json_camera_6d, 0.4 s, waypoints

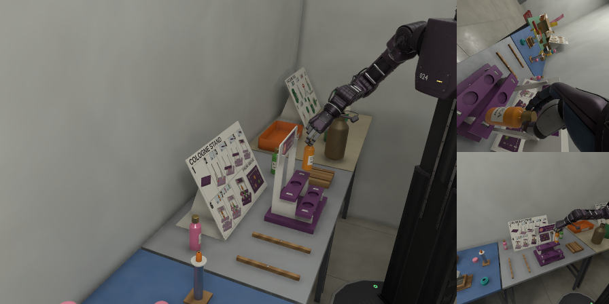R 303 -39 1435, -38 69 61, -59 32 -74, 17, tips 12 23 104, 20 52 106, 5 53 105, -9 35 47, -18 35 43. Base. Camera 816, 4 -91 -42
{"arm": {"position": [0.303, -0.039, 1.435], "rotation": [0.711, 0.644, -0.284, -0.589, 0.325, -0.740], "gripper": 0.017, "thumb": [0.012, 0.023, 0.104], "index": [0.020, 0.052, 0.106], "middle": [0.005, 0.053, 0.105], "ring": [-0.009, 0.035, 0.047], "little": [-0.018, 0.035, 0.043]}, "base": [0.000, 0.000, 0.000]}

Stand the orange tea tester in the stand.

{"arm": {"position": [0.261, -0.005, 1.392], "rotation": [0.805, 0.576, -0.143, -0.410, 0.366, -0.835], "gripper": 0.002, "thumb": [0.013, 0.032, 0.102], "index": [0.019, 0.046, 0.104], "middle": [0.005, 0.050, 0.103], "ring": [-0.009, 0.035, 0.047], "little": [-0.018, 0.035, 0.042]}, "base": [0.000, 0.000, 0.000]}
